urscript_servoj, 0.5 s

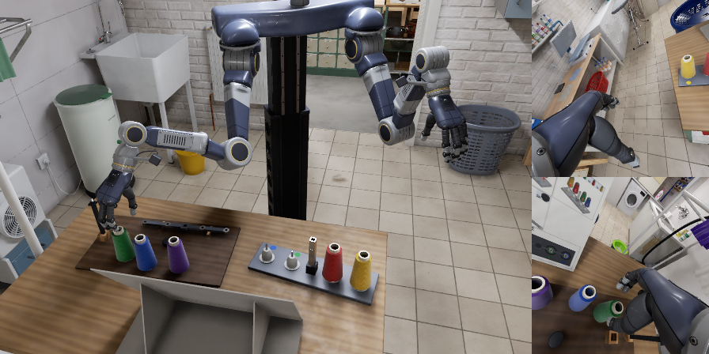R joints 27 47 50 83 -16 -83 -33, 394 -632 1031, 0 1 -100, 70 -72 0, 56, tips 15 11 125, 24 83 126, 6 83 126, -10 40 66, -22 39 60. L joints 13 46 -7 107 10 -115 1, 514 232 1164, 0 0 -100, -100 0 0, 96, tips 15 12 123, 21 -106 124, 4 -106 125, -13 -107 122, -28 -104 102. Torso joints 700. Base. Camera 1337 -452 1756, -80 19 -57, 26 96 -4
servoj([0.4665, 0.8277, 0.8732, 1.4513, -0.2833, -1.4401, -0.5840]) # right
rq_move(105) # right
set_thumb([0.015, 0.011, 0.125]) # right
set_index([0.024, 0.083, 0.126]) # right
set_middle([0.006, 0.083, 0.126]) # right
set_ring([-0.010, 0.040, 0.066]) # right
set_little([-0.022, 0.039, 0.060]) # right
servoj([0.2210, 0.7994, -0.1223, 1.8717, 0.1689, -2.0137, 0.0182]) # left
rq_move(0) # left
set_thumb([0.015, 0.012, 0.123]) # left
set_index([0.021, -0.106, 0.124]) # left
set_middle([0.004, -0.106, 0.125]) # left
set_ring([-0.013, -0.107, 0.122]) # left
set_little([-0.028, -0.104, 0.102]) # left
set_torso([0.700])
set_base([0.000, 0.000, 0.0000])

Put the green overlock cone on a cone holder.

servoj([0.5309, 0.8360, 0.8788, 1.3730, -0.2766, -1.3729, -0.5989]) # right
rq_move(104) # right
set_thumb([0.015, 0.012, 0.125]) # right
set_ring([-0.010, 0.041, 0.066]) # right
servoj([0.2210, 0.7993, -0.1227, 1.8708, 0.1683, -2.0131, 0.0179]) # left
